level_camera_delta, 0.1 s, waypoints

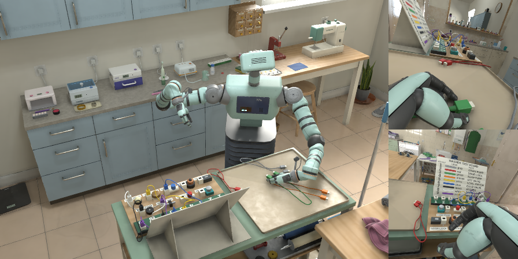R -48 1074 1701, 50 87 -6, -13 1 -99, 16, tips 13 19 105, 13 59 106, 6 37 62. L 364 1305 1515, -51 54 66, 79 0 61, 16, tips 14 -20 105, 13 -59 105, 5 -37 62. Base. Camera 1320, -1 55 84, 100 2 0

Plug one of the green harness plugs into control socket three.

R501500500500500500499t500500500i500500500m500499501 L499501500500500500490t499492500i500507500m500501500 B500501500
